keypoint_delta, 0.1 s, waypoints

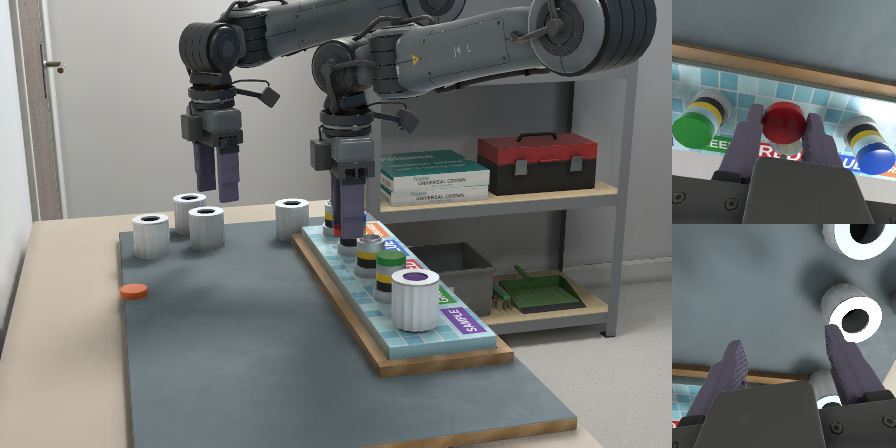R -181 346 1344, 1 100 -1, -52 1 85, 70. L 12 353 1175, 0 100 0, -24 0 97, 37. Base. Camera 474, 0 29 96, 100 1 0

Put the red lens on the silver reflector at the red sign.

R408523526517500515482499487 L530501520502501492499501506 B501501500
